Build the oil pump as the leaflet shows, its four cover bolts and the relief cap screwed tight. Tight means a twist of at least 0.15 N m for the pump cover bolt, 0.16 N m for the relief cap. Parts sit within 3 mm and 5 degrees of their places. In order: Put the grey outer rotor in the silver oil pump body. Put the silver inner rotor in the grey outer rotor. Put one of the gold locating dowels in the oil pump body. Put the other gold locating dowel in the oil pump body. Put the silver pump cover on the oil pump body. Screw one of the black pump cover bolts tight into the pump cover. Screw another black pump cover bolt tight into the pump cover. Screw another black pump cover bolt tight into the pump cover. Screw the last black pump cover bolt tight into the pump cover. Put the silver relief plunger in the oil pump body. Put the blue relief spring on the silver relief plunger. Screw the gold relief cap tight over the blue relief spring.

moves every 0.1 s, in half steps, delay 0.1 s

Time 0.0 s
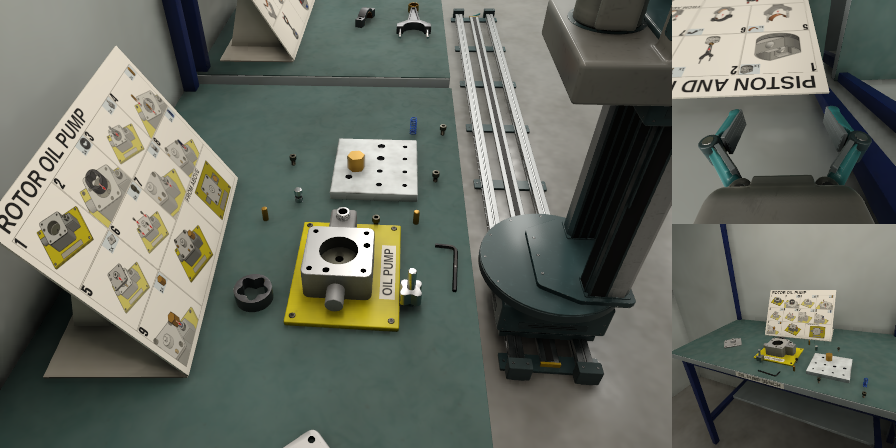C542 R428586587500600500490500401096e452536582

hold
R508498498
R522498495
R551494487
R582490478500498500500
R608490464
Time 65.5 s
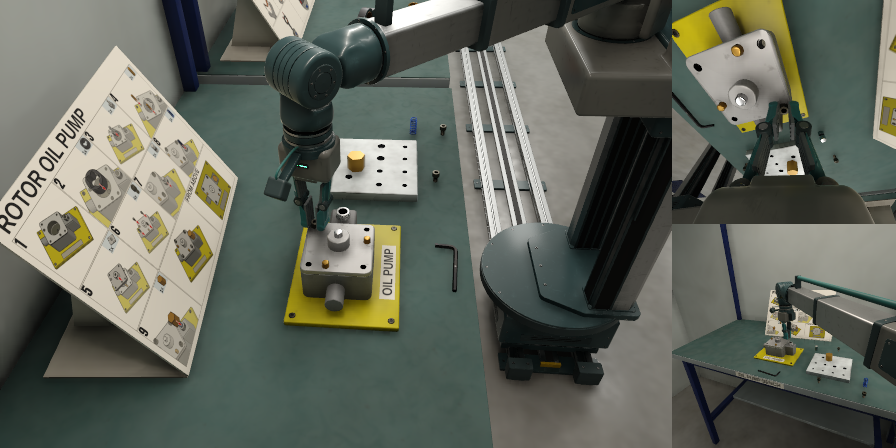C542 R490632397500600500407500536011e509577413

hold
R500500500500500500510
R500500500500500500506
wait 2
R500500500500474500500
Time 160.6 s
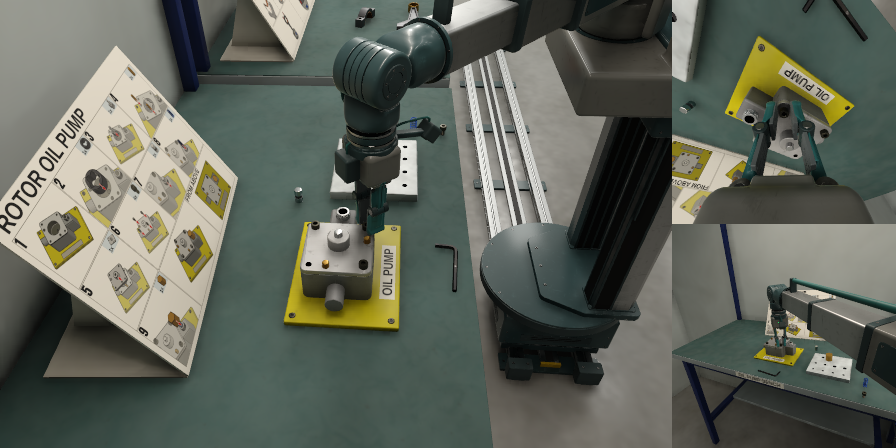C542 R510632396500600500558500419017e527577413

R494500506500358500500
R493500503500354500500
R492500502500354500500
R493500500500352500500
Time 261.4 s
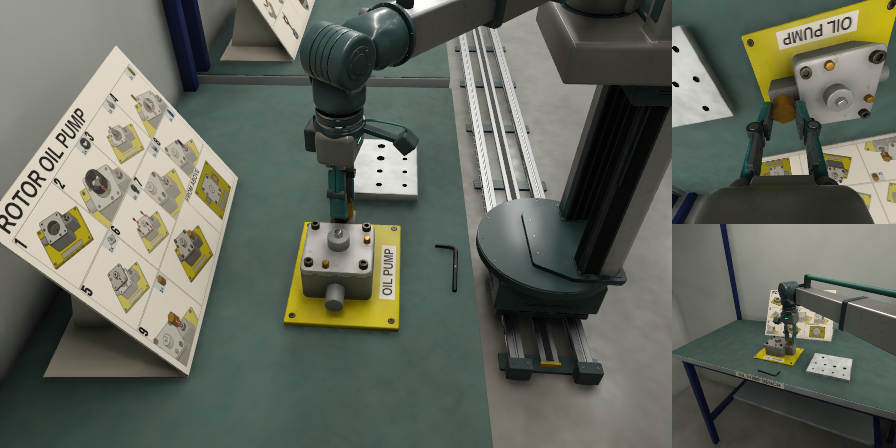C542 R500631404500600500452500412028e517576423

R501500498498652499500
R501500498498652499500
R499500497498654499500
R499500497498646499500
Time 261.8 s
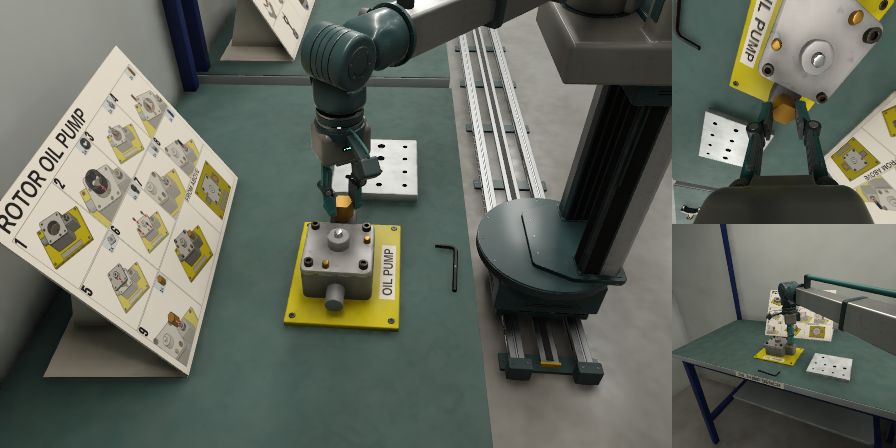C542 R500631404500600500402500480028e517576423

R499500497498606499500
R499500497498558499512
hold
hold
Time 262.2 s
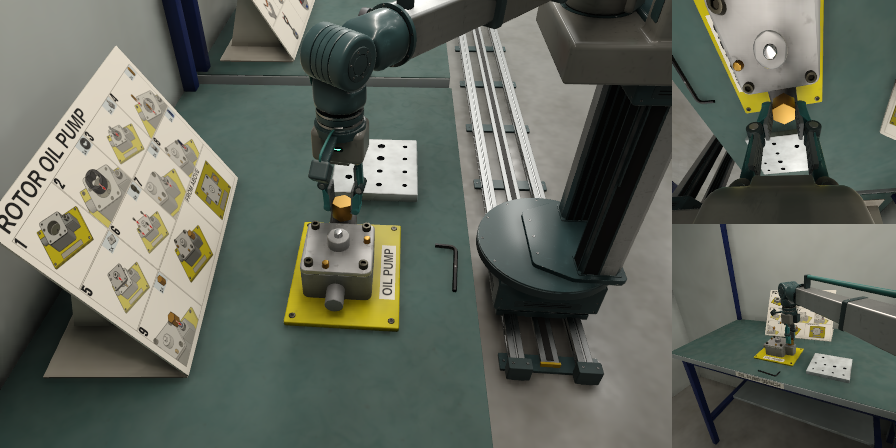C542 R500631404500600500403500526030e517576422

hold
hold
hold
R500500500500492500500
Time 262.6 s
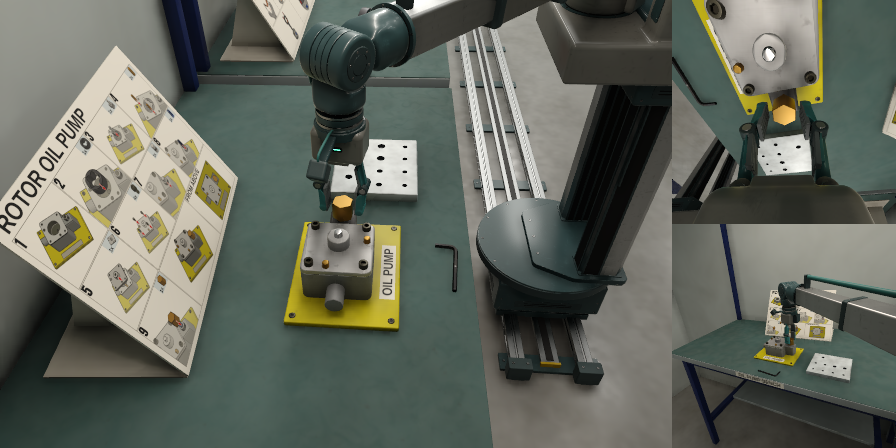C542 R500631404500600499403500526040e517576422

R500500500500452500500
R501498503499404502500
R501498503499368502500
R500498500499352502500
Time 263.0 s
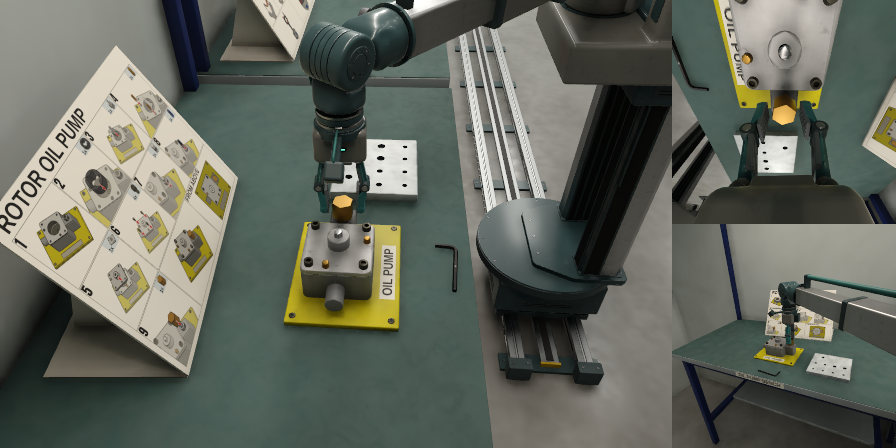C542 R500631404500600499401500485040e517576423

R500500500500348500500
R498500499502346501500
R500500500502346501500
R500500500499348502500
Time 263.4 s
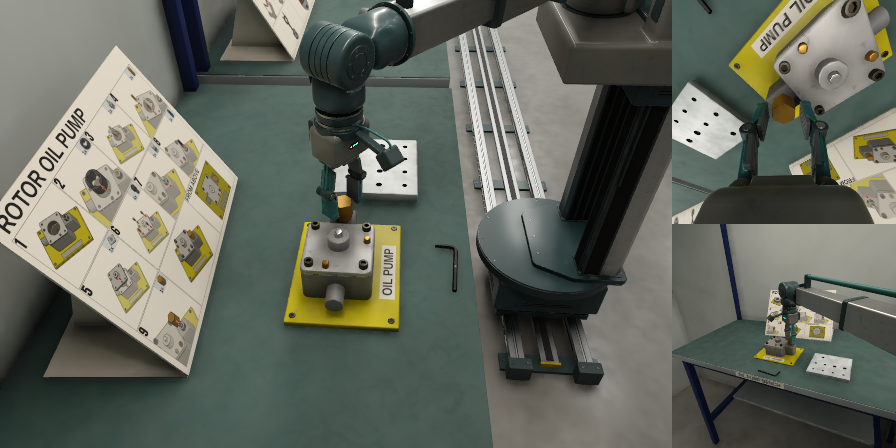C542 R500631404500600499448500415040e517576423

R500500500499348502500
R500500500499348502500
R500500500501346503500
R500500500502346501500
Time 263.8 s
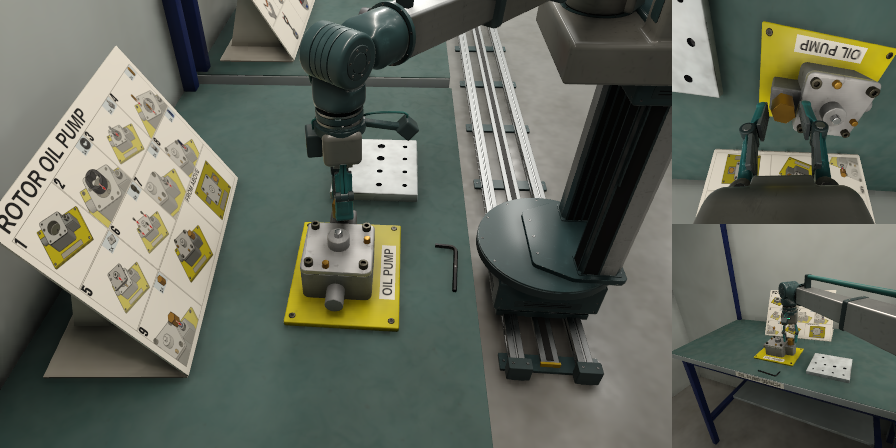C542 R500631404500600499531499405040e517576423

R500500500502346501500
R500500500500346500500
R500500500499348502500
R500500500499348502500
